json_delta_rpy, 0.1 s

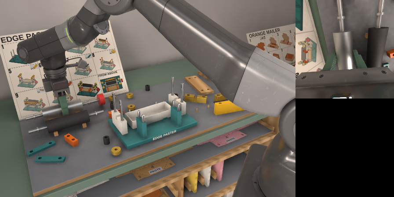R 767 -53 869, 0 0 -100, -84 55 0, 43. Base. Camera 122 483 1319, 44 -76 -48, -87 -49 -4

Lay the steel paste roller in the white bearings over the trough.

{"arm": {"position": {"x": 0.2, "y": -0.1, "z": 4.1}, "grip": 0.30}}
